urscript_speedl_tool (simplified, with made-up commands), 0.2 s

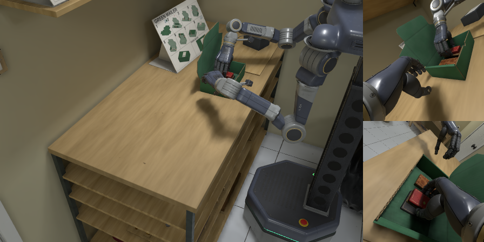R 228 904 1478, -1 100 -1, -42 -2 -91, 47, tips 14 14 124, 21 76 126, 5 75 125, -13 75 122, -28 91 109. L 147 848 1270, -15 87 48, 26 50 -83, 45, tips 15 -17 124, 21 -77 125, 4 -77 125, -13 -78 121, -28 -80 109. Base. Camera 1762, 0 64 77, 100 0 0

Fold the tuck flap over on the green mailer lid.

right: speedl(in_tool([0.000, 0.000, 0.000, 0.00, 0.00, 0.00]), a=5)
right: rq_move(130)
right: set_thumb([0.000, 0.008, 0.000])
right: set_index([0.000, 0.000, 0.000])
right: set_middle([0.000, 0.000, 0.000])
right: set_ring([0.000, 0.006, 0.000])
right: set_little([0.000, -0.010, 0.000])
left: speedl(in_tool([0.000, 0.000, 0.000, 0.00, 0.00, 0.00]), a=5)
left: rq_move(134)
left: set_thumb([0.000, 0.000, 0.000])
left: set_index([0.000, 0.000, 0.000])
left: set_middle([0.000, 0.000, 0.000])
left: set_ring([0.000, 0.000, 0.000])
left: set_little([0.000, 0.000, 0.000])
set_base([0.000, 0.000, 0.00])
